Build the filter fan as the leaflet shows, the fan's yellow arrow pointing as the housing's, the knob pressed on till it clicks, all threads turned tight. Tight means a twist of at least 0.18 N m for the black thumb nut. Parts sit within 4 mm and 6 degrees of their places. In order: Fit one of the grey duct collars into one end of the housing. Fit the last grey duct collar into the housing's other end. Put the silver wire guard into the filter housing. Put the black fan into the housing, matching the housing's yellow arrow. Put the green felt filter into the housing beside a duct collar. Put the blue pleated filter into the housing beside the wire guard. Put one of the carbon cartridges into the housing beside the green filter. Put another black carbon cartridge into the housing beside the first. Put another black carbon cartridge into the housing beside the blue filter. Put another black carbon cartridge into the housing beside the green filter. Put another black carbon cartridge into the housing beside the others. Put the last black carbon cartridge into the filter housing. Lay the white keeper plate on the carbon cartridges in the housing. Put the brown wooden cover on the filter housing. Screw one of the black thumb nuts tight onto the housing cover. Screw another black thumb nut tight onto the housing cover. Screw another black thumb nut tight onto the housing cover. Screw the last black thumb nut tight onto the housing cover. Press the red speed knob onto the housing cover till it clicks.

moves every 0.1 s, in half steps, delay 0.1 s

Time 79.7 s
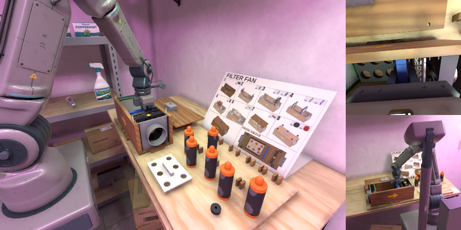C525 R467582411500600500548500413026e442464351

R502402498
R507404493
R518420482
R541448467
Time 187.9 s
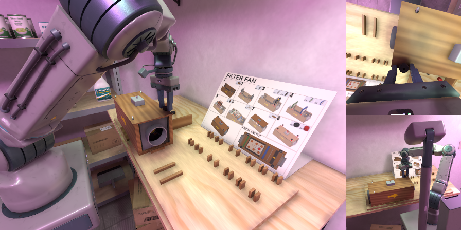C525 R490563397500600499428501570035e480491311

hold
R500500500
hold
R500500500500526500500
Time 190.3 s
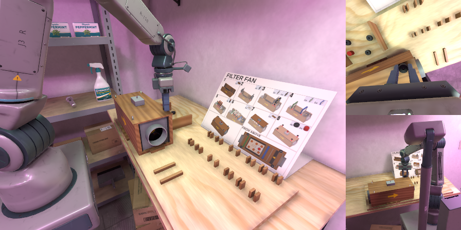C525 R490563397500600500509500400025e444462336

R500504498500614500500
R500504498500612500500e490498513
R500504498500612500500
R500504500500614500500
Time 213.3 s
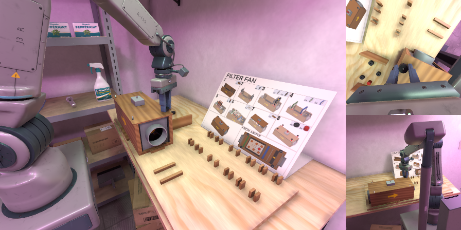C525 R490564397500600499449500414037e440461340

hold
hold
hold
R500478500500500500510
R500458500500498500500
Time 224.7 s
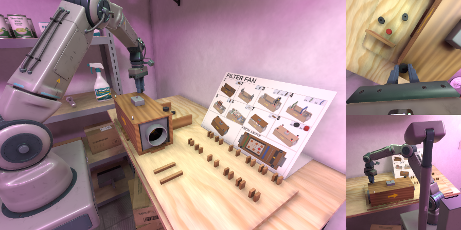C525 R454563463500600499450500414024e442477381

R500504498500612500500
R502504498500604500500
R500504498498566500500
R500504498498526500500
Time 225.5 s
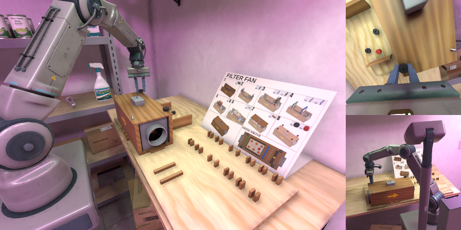C525 R454563463500600499403500477024e436476382

hold
hold
R500500500500490500500
R500500500500452500500
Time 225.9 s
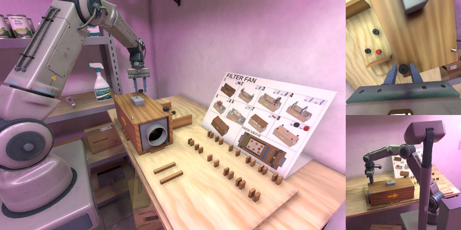C525 R454564463500600499403500476035e436476382

R500498500500412500500e525506493
R500498498500392500500
R502498498500388500500
R500498500500386500500
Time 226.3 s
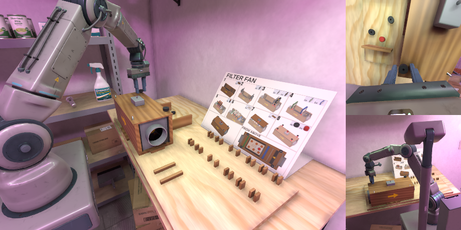C525 R454563463500600499436500423035e440476381

R500498500500386500500e531512492
R500498500500386502500
R500500498500388502500
R500498500500388500500
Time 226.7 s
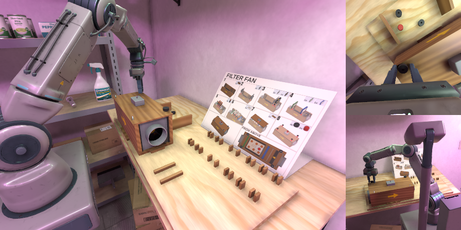C525 R454563463500600499513499401035e446479380

R500500500500386500500e533514494
R500500500500386500500
R502500500500386500500
R498500500500386500500
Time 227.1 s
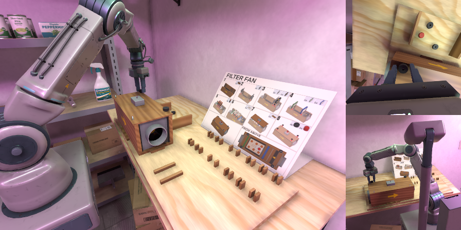C525 R454563463500600499582499443035e452481378

R498500500500388502500e535524496
R500500500500388502500
R502500498500386500500
R500498500500386500500e529526498
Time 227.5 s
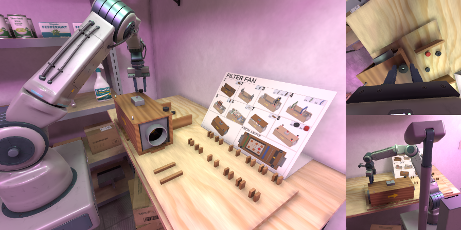C525 R454563463500600499598500522035e459486378

R498500500500386500500
R502500500500388500500
R500500500500388500500e529528498
R500500498500386500500
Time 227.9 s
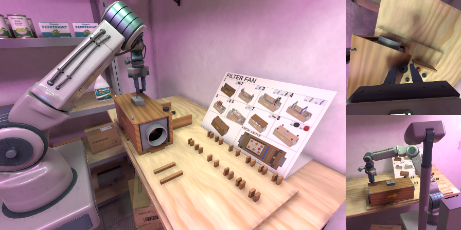C525 R454563463500600499550501587035e464491377

R500500500500386500500
R500500500500386500500e524530501
R500500500500386500500
R502500500500386500500
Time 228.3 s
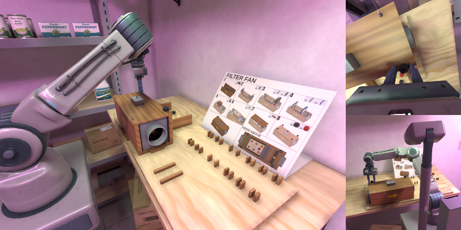C525 R454563463501600499469501595035e470497377

R500500500500388500500e522532503
R498500500500388502500
R500500500500394502500
R500500500500432500500
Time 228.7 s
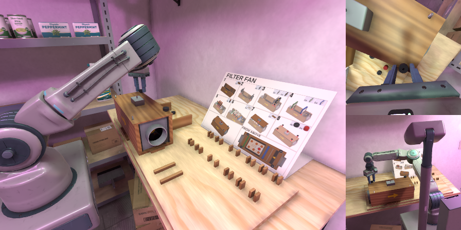C525 R454563463500600499409501542035e474504378

R500500498500474500500
hold
hold
R498500500500500500465
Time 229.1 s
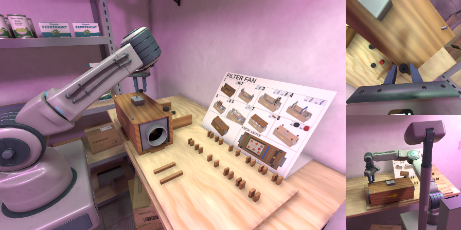C525 R454563463500600499403500523035e475505378

hold
hold
hold
R500500500500508500500
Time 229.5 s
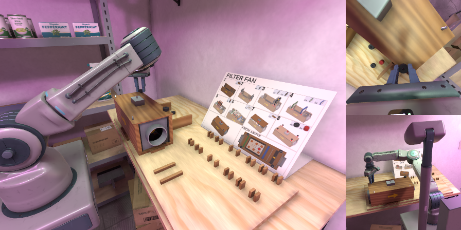C525 R454563463500600499403500523025e475505378

R500500500500546500500e496494497
R500500500500588500500
R500500500500610500500
R500500500500614498500e482472496
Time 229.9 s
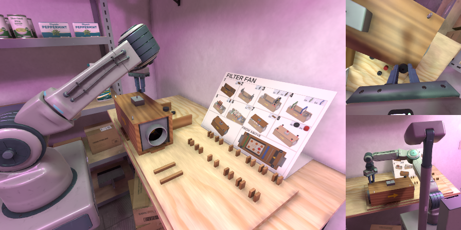C525 R454563463500600499421501561025e474503378

R502500500500614498500
R502500500500614500500
R502500500500614500500e478470499
R500500498498614500500
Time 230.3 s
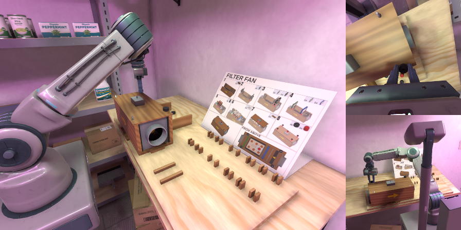C525 R454563463500600499492501600025e470497377

R500500498498614500500
R500500498498614498500e476474501
R500500498498612498500
R500502498498612500500
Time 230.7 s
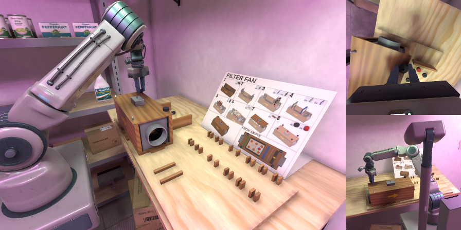C525 R454563463500600499568500573025e465491377

R500502498500614500500
R500502498500614500500e471478502
R500502498498614500500
R500502498498614500500
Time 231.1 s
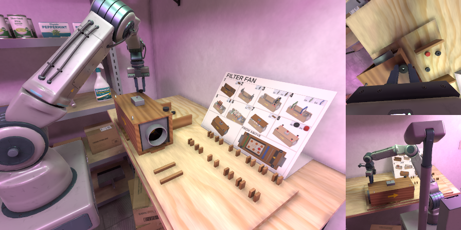C525 R454563463500600500600500500025e458486377

R500502498500614500500
R500502498500614500500e473484505
R498502498498614500500
R498502498498612500500
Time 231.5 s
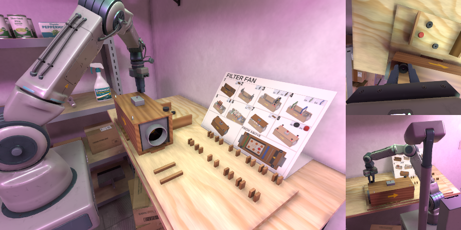C525 R454563463500600500567499426025e452481378

R498502498500612500500
R498502498500614500500e473488505
R498502498498614500500
R498504498498614500500
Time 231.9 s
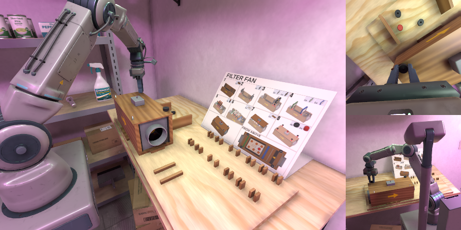C525 R454563463500600499490499400025e445478380

R498504498500614500500
R500504500498612500500e477494507
R500504500498612500500
R500504500500606500500
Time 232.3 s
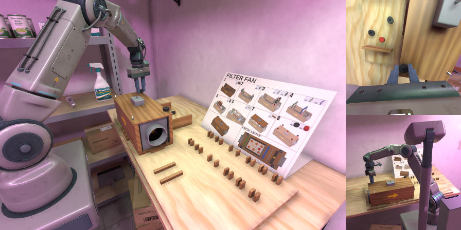C525 R454563463500600499420500440025e439476381

R500504500500568500500
R500504500498526500500
hold
hold
